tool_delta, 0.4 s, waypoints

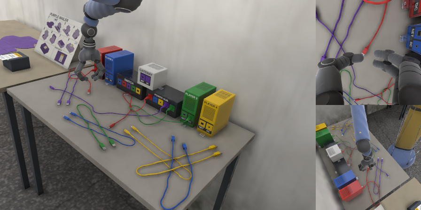R -299 601 1257, 0 100 -1, 81 0 59, 23, tips 0 -23 159, 15 22 160, -15 22 160. Base. Camera 673, 5 50 87, 99 -11 0

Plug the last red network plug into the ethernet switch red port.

R515497547500500500501t500500500i500500500m500500500
